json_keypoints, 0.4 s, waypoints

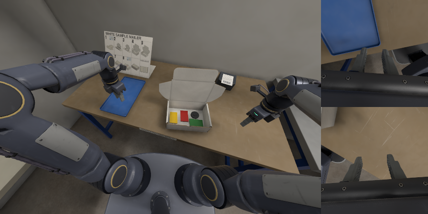R 327 -389 152, 0 0 -100, 50 -87 0, 50. L 413 274 152, 0 0 -100, -50 -87 0, 30. Base. Head 6 54. Camera 44 7 613, 58 6 -81, 10 -99 0
{"right": {"points": [326.8, -389.6, 271.6, 309.5, -358.9, 151.7, 344.7, -419.7, 151.6]}, "left": {"points": [412.4, 274.3, 272.1, 400.1, 252.8, 152.1, 425.0, 296.2, 152.2]}, "base": [0.0, 0.0, 0.000], "head": [0.100, 0.951]}

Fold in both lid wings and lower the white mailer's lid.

{"right": {"points": [327.9, -387.6, 272.1, 310.6, -356.9, 152.1, 345.7, -417.7, 152.1]}, "left": {"points": [414.1, 276.1, 270.7, 401.4, 254.1, 150.8, 426.3, 297.5, 150.6]}, "base": [-5.5, -7.8, 0.000]}
